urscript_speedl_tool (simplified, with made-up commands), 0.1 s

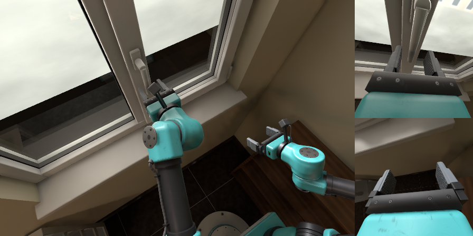R 328 699 280, -43 59 69, 87 6 49, 94. L -85 466 346, -52 13 85, 85 0 52, 52. Camera 1957, -1 88 47, 100 1 0

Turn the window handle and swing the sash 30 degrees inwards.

right: speedl(in_tool([0.000, -0.001, 0.000, 0.00, 0.00, 0.00]), a=5)
right: rq_move(0)
left: speedl(in_tool([-0.010, -0.009, 0.076, 0.00, 0.00, 0.00]), a=5)
left: rq_move(158)
